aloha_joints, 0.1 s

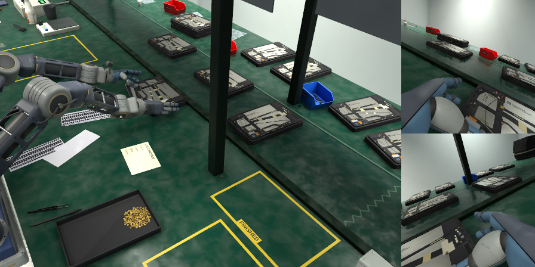R joints -18 57 7 74 46 -26 36, 943 125 40, 63 63 -44, 68 -73 -8, 81, tips 13 -4 104, 21 110 92, 3 117 96, -10 84 102. L joints 51 72 55 69 41 -1 -22, 942 346 40, 63 -64 -44, -68 -73 8, 81, tips 12 4 105, 21 -111 91, 4 -118 95, -10 -83 102. Torso joints 350. Camera 390 -988 849, 44 65 -62, 83 -56 0
[0.895, 1.260, 0.966, 1.205, 0.721, -0.017, -0.388, 1.00, 0.012, 0.004, 0.105, 0.021, -0.111, 0.091, 0.004, -0.118, 0.095, -0.010, -0.083, 0.102, -0.306, 1.001, 0.121, 1.296, 0.797, -0.448, 0.626, 1.00, 0.013, -0.004, 0.104, 0.021, 0.110, 0.092, 0.003, 0.117, 0.096, -0.010, 0.084, 0.102, 0.350]

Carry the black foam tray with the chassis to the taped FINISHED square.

[0.898, 1.276, 0.993, 1.222, 0.705, -0.047, -0.398, 1.00, 0.012, 0.004, 0.105, 0.021, -0.111, 0.091, 0.004, -0.118, 0.095, -0.010, -0.084, 0.102, -0.331, 1.016, 0.104, 1.275, 0.832, -0.451, 0.600, 1.00, 0.013, -0.004, 0.104, 0.021, 0.113, 0.090, 0.003, 0.117, 0.096, -0.011, 0.084, 0.102, 0.350]
